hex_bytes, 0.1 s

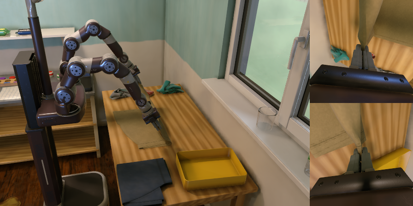R 32 938 1382, 46 88 8, 87 -47 16, 9. L -104 834 1793, 45 88 13, -87 47 -15, 6. Base. Camera 1074, 1 49 87, 100 -1 0

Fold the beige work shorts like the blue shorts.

7F979F80A7B37F57FBF358078B380F8487FD7FDEE9800800800
